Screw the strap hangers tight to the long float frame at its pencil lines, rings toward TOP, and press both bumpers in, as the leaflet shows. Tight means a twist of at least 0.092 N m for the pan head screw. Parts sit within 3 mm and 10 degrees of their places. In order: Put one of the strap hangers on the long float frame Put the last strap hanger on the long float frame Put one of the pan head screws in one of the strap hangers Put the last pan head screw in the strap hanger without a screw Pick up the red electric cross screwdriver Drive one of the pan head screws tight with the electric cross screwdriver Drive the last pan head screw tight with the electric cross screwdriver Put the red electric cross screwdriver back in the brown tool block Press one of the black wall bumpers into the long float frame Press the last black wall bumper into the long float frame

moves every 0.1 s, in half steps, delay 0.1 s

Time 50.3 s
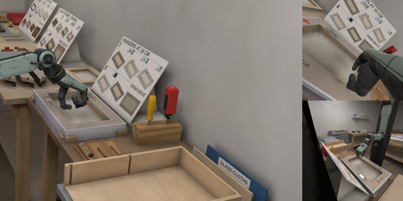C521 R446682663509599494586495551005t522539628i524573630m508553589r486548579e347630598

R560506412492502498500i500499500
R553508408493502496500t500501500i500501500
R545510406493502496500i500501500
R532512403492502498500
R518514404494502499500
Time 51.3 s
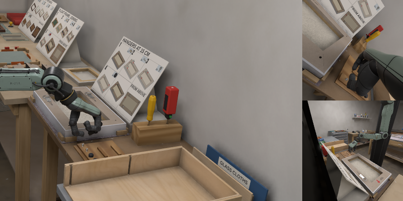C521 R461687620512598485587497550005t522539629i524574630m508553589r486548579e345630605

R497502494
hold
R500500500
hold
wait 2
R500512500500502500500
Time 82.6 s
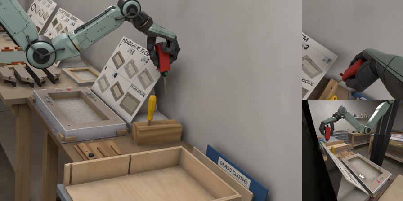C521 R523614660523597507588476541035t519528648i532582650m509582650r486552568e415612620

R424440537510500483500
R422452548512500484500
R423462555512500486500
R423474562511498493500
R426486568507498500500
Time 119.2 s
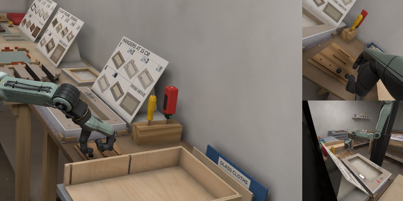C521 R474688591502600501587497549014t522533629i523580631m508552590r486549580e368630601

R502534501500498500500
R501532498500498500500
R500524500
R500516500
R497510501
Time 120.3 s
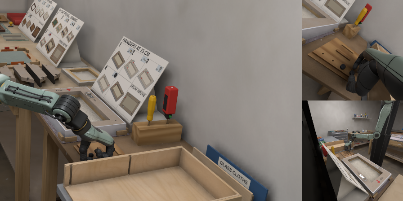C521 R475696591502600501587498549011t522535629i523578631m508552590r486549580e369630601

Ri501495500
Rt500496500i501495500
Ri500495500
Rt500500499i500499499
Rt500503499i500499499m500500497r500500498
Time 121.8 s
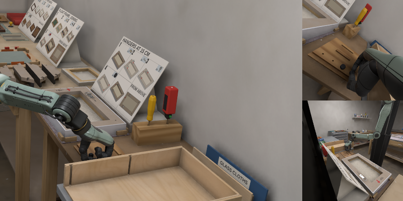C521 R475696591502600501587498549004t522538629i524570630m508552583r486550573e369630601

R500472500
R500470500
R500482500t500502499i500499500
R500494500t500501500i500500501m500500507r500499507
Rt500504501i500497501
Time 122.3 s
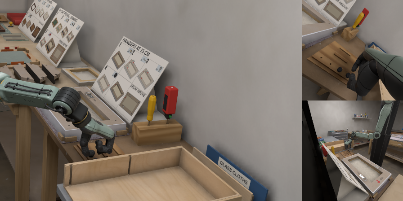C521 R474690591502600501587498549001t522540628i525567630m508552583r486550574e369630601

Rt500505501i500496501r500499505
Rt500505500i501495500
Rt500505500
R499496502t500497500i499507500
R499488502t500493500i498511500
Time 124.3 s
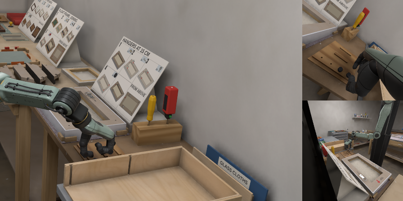C521 R474691591502600501587498549013t522534629i523579631m508552589r486548580e369630601

R500524500
R500516500
hold
hold
hold
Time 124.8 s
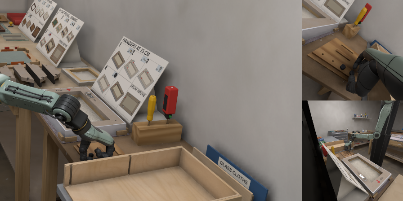C521 R475696591502600501587498549013t522534629i523579631m508552589r486548580e369630601

Rt500503500i500496500
Rt500505500i500495500
Ri500495500
Ri501495500
Rt500496500i501495500
Rt500496500i501495500
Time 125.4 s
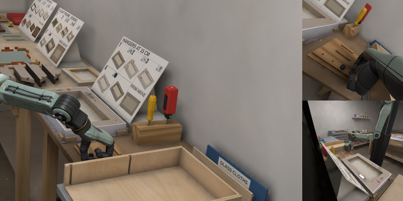C521 R474696591502600501587498549005t522538629i524573631m508552589r486548580e369630601

Ri500495500
Ri500495500
Rt500502500i500498499m500500499r500500499
R497502501t500502499i500499498m500500497r500500497
Rm500500496r500500496
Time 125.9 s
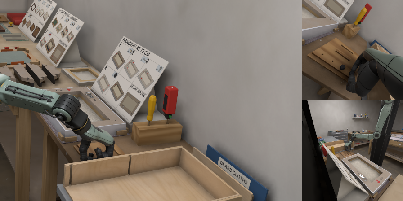C521 R475696591502600501587498549006t522535629i524568631m508552589r486548580e369630601

Rt500502499i500497499m500500496r500500496
Rm500500497r500501497
Rm500500497r500501498
Rr500501498
hold
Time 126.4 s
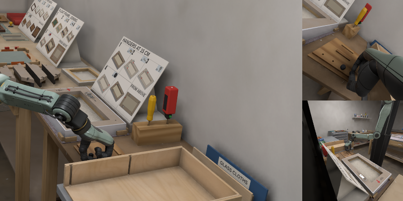C521 R474696591502600501587498549004t522537628i524569631m508552583r486550573e369630601

hold
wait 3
R500494500
R500484500
R500474500
R500468500
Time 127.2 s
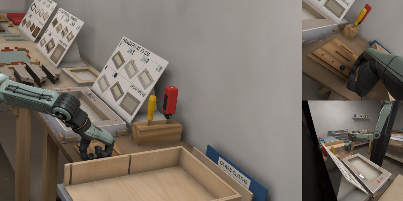C521 R474695591502600501587498549004t522537628i524568631m508552582r486550573e369630601

R500474500
hold
hold
hold
hold
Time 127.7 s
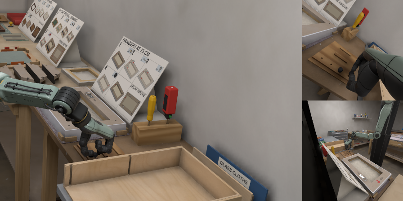C521 R474690591502600501587498549004t522537628i524568631m508552582r486550573e369630601

hold
R503492515498494496500
R504484532498486492500
R506480550498480487500
R506482561498476483500
R507484564498472480500
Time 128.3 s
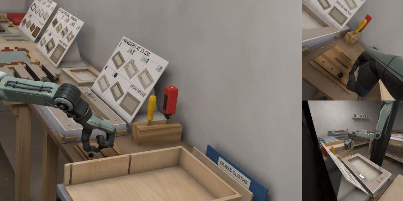C521 R476686600509600500581492559004t522537628i524568631m508552582r486550573e366630603

R508486567498472480500
R510486568499474478500
R509490569498474480500
R510490575497472485500
R513490579497468489500
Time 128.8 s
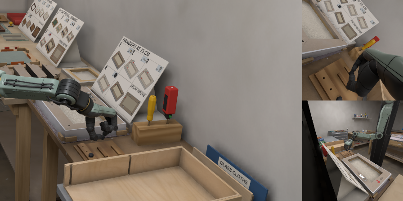C521 R478683617526597501563482576004t522537628i524568631m508552582r486550573e363631604

R515492582497466494500
R517492583496468500500
R517492579493470508500
R516492573494472515500
R516494569492474518500
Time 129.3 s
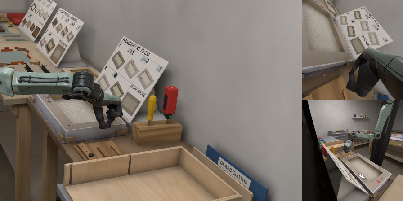C521 R481680639528596505537485592004t522537628i524568631m508552582r486550573e373630605

R517496567491474520500
R517496567491474520500
R516496565491476520500
R514500564491476520500
R515502559492478518500
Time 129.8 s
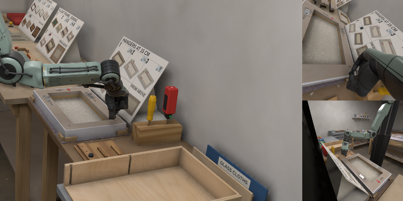C521 R484680658510600499515499599004t522537628i524568631m508552582r486550573e395624612

R510504543494484515500
R506508526497490510500
R503506511
R501502503
hold
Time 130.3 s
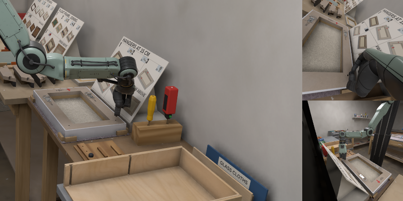C521 R486682668499600494501506600004t522537628i524568631m508552582r486550573e409616619

R499500502
hold
hold
hold
R497508498
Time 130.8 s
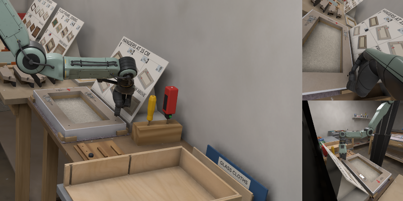C521 R486682668499600495501505600004t522537628i524568631m508552582r486550573e409616619

R495514497
R498516499
R502514501
R503512502
R501510503
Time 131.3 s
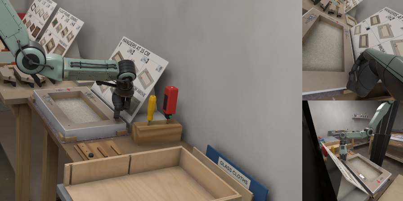C521 R486685668499600495501505600004t522537628i524568631m508552582r486550573e409616619

R501506503
R500504500
R500504500
hold
hold
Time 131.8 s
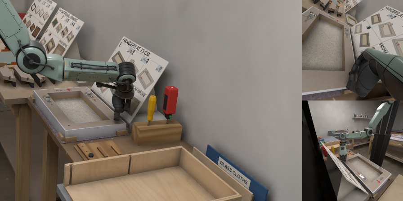C521 R486687668499600495501505600004t522537628i524568631m508552582r486550573e409616619

hold
R498504499
R498508499
R500510500
R500510500
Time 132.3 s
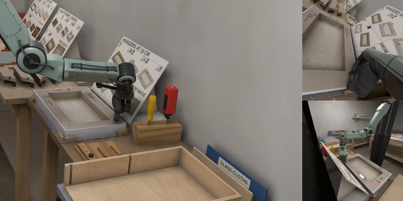C521 R486687668499600495501505600004t522537628i525568631m508552582r486550573e409616619

R500510500
R499510502
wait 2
R499504502
R497496501
R500492500
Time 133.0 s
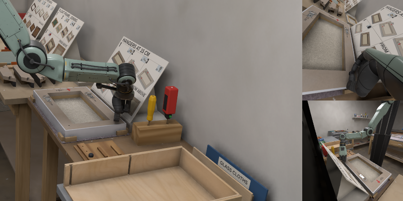C521 R486688668499600495501505600004t522537628i525568630m508552582r486550573e410616619

R500488500
R500482500
R498480499t500502500i500498499
R500480500
R500484500t500501501i500500501m500500507r500499507
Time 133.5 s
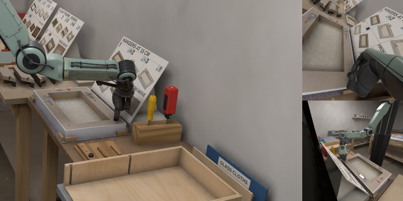C521 R486684668499600495501505600002t522538628i525566630m508552582r486550573e409616619

R500490500t500504501i500497501
R500496500t500506501
Rt500506500
Rt500505500
Rt500505500
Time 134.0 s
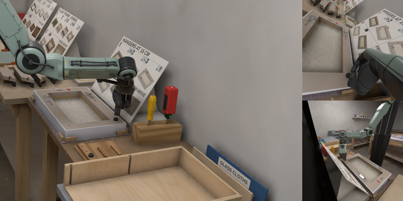C521 R486682668499600495501505600000t522544629i525563631m508552589r486549580e409616619

Rt500505500
Rt500501499i500498499
Rt501502498i501497498m500500498r500500497
R499498497t501504497i501495497m500500497r500500496
R494494483503506495500t502511494i503489494m500500496
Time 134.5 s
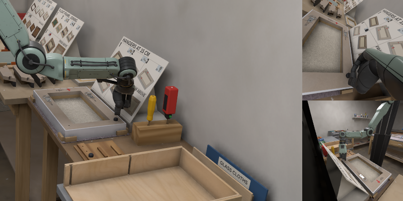C521 R486682668499600495501505600000t522547629i525563631m508552588r486549578e409616619

R489490466506516490500t502515491i503486491r500500497
R482492451508522486500t502510494i502491494m500500499r500500499
R479492440510526483500t501505498i501499499m500500502r500500502
R477496436511528481500t500497500i499507501m500499504r500500505
R478500434510528483500t500499501i499504501m500500504
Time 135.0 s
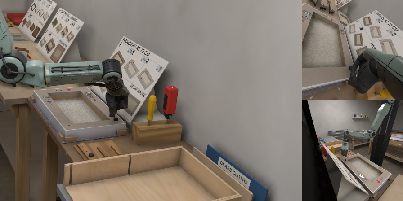C521 R483679656511599501519497598000t522548628i526562630m508552586r486549577e394624612

R478502434508528482500t500496501i499505501
R479504433510528483500t500498500
R479506428509530489500t500495500i499505500
R479508424506532497500t500499500i500501500
R477510423504534500500t500496500i499503500
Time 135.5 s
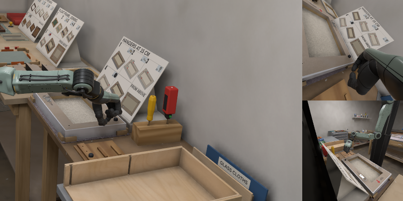C521 R478680637524597506544484588000t522543629i524570631m508552589r486549580e371630605

R479510424502534504500t500499500i500501500
R482510427501532510500t500495500i499504500
R484510431502530517500t500499500i500501500
R486514432501530519500t500496500i499504500
R487514435501530519500t500494500i499506499
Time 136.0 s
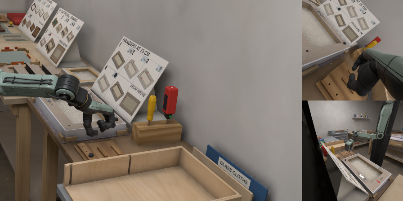C521 R473683615515599502572487568004t522539629i524573631m508552589r486549580e361631605

R486516436501530519500
R488516440500528516500
R489514455499520513500i500501500
R492512470499514509500
R498506483
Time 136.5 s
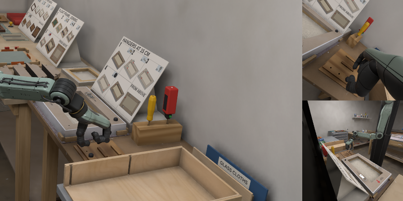C521 R470687601502600501586497551013t522534629i523579630m508552589r486549580e362631604

R500502493499504502500
hold
hold
hold
hold
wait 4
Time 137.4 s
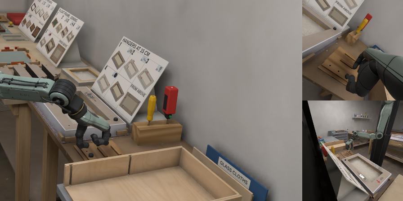C521 R469687600502600501587498549013t522534629i523579630m508552589r486549580e362631604

hold
R500516500
R501530498
R501534498
R501530498
R500524500
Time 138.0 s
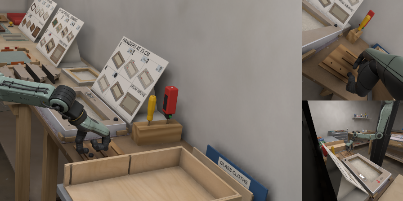C521 R470693600501600501587498549013t522534629i523579630m508552589r486549580e362631604

R500516500
R499508502
R500502500
hold
Rt500502500i500499500
Rt500505500i500496500
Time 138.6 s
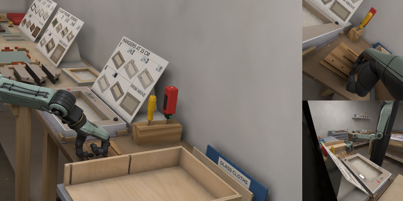C521 R470696600502600501587498549013t522534629i523579630m508552589r486549580e363631604

hold
Ri500495500
Rt500497500i500495500
hold
Ri500495500
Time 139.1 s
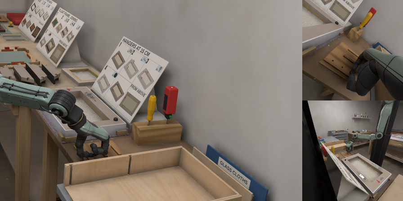C521 R470696600502600501587498549007t522536629i524572630m508552589r486549580e363631604

Ri500495500
Ri500495500
Rt500502499i500499499m500500499r500500499
Rm500500497r500500497
Rm500500496r500500496
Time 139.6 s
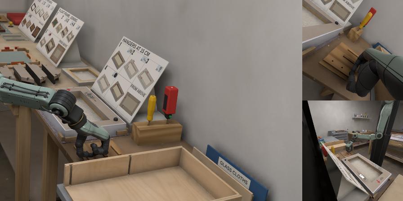C521 R470696600502600501587498549006t522535628i524568631m508552589r486549579e363631604

Rt500502500i500498499m500500496
Rm500500497r500500497
Rm500500497r500501497
hold
hold
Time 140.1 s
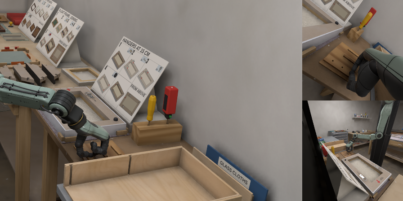C521 R470696600502600501587498549005t522537629i524569630m508552583r486550573e363631604

hold
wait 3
R500490500
R500478500
R500470500t500502499i500497499
R500470500
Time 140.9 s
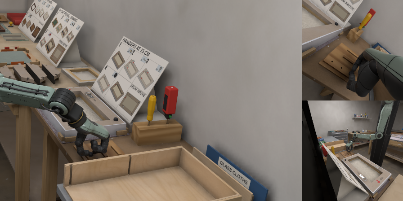C521 R470694600502600501587498549004t522537629i525568630m508552582r486550573e362631604

R500482500
hold
R500500500t500502499
hold
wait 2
R493490512499496497500
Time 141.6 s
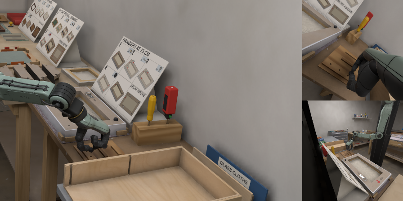C521 R470690600502600501587498549004t522537629i524568630m508552582r486550573e362631604

R485482526499492495500
R473478542498486492500
R465478554499482490500
R458478566499480490500
R455480575498478492500
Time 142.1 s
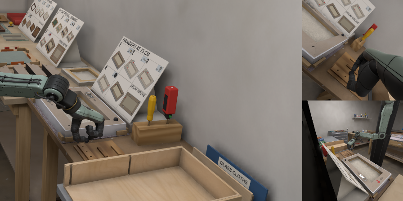C521 R463684610509600500580493559004t522538629i524568630m508552582r486550573e354631606

R454484580499478497500
R453486582501476503500
R456488581499476511500
R458492577495478518500
R466496568495480518500
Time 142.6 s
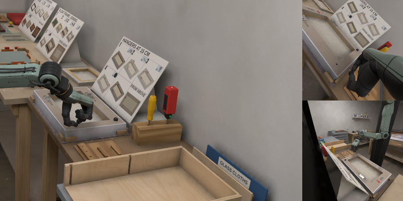C521 R450680632507600498566497575004t522538629i524568630m508552582r486550573e344630605

R473500556497484514500
R481506537499490511500
R488510521500494507500
R495506509
R500502504
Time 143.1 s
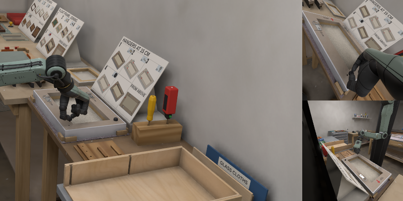C521 R443681643497600495557506582004t522538629i524568630m508552582r486550573e347630603

hold
hold
hold
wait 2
R497508498
R495516497
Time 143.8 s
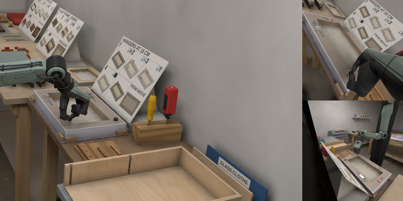C521 R443682643497600496557505582004t522538629i524568630m508552582r486550573e347630603

R497518498
R500514500
R504512500
R504510500
R502508501
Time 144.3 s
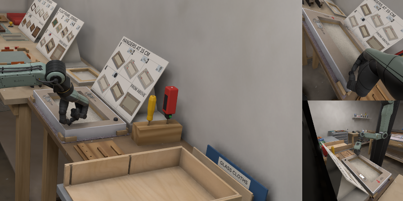C521 R443686642497600496557505582004t522538629i524568630m508552582r486550573e346630603

R500504500
R500502500
hold
hold
hold
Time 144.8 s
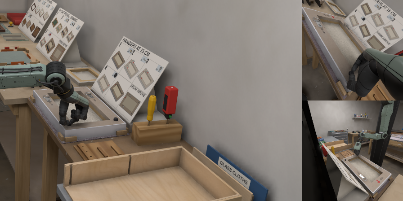C521 R443687643497600495557505582004t522538629i524568630m508552582r486550573e347630603

hold
R500504500
R500508500
R500510500
R500510500
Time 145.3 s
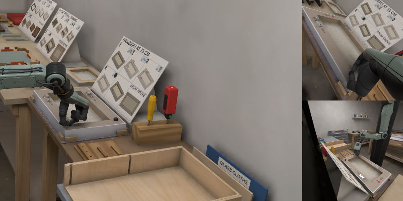C521 R443688643497600496557505582004t522538628i524568630m508552582r486550573e347630603

R500510500
R500510500499500502500
R500510500
hold
R500504500
R500498500
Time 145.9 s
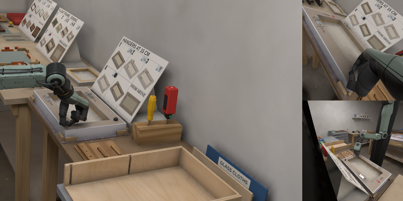C521 R443688643497600495557506582004t522538628i524568630m508552582r486550573e347630603

R500492500
R500488500
R500484500
R498480499t500502500i500497500
R500480500
